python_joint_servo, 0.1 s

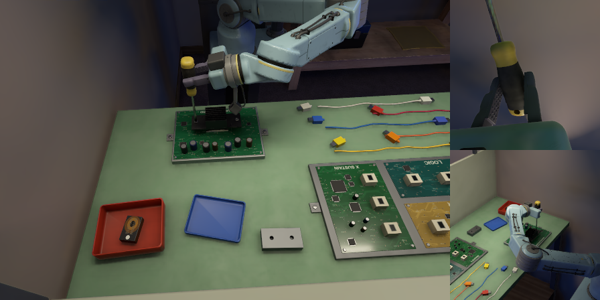R joints -49 75 -93 99 -9 55 59, 561 -146 189, -9 -96 -26, 100 -9 -1, 31. Torso joints 464. Camera 1055 -79 570, -61 1 -79, 5 100 -3
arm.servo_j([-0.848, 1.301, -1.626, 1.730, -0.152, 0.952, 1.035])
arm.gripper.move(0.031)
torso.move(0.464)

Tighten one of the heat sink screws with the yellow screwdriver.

arm.servo_j([-0.755, 1.350, -1.633, 1.582, -0.240, 1.265, 0.991])
arm.gripper.move(0.000)
